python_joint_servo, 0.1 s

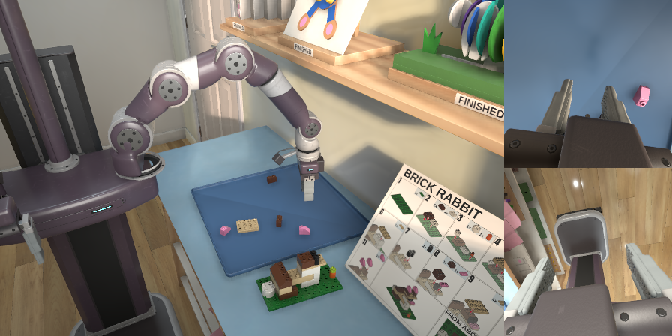R joints -18 0 13 120 0 47 18, 336 -97 260, 0 0 -100, 0 -100 0, 94. L joints 75 46 16 82 2 35 -11, 190 637 74, 3 2 -100, 91 -41 2, 39. Torso joints 676. Base. Camera 974 114 742, -78 34 -52, 43 90 -5
right.servo_j([-0.316, 0.002, 0.226, 2.101, 0.002, 0.814, 0.314])
right.gripper.move(0.094)
left.servo_j([1.300, 0.797, 0.280, 1.424, 0.039, 0.616, -0.189])
left.gripper.move(0.039)
torso.move(0.676)
base.move(0.000, 0.000, 0.000)

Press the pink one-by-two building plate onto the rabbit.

right.servo_j([-0.316, 0.002, 0.226, 2.101, 0.001, 0.813, 0.316])
left.servo_j([1.407, 0.871, 0.258, 1.337, 0.046, 0.636, -0.354])
